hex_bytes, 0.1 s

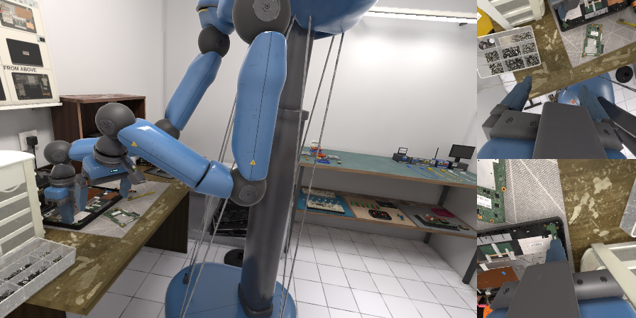R -509 467 685, 0 100 0, -11 0 -99, 0. L -314 305 553, -29 93 21, 60 1 80, 94. Base. Camera 491, 3 29 96, 100 -10 0

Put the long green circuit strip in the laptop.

80180D800800800800FFF800800800800800800000800800800
